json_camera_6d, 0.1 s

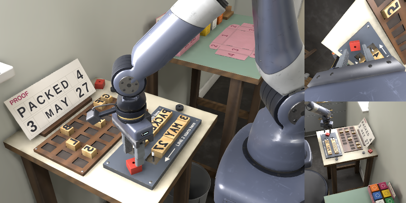R -46 130 765, 1 82 57, -56 -47 68, 44. Base. Camera 607, -1 -82 -57
{"arm": {"position": [-0.046, 0.130, 0.765], "rotation": [-0.828, 0.326, -0.456, -0.560, -0.469, 0.683], "gripper": 0.044}, "base": [0.000, 0.000, 0.000]}

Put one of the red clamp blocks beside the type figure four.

{"arm": {"position": [-0.047, 0.132, 0.765], "rotation": [-0.884, 0.274, -0.378, -0.467, -0.502, 0.728], "gripper": 0.044}, "base": [0.000, 0.000, 0.000]}
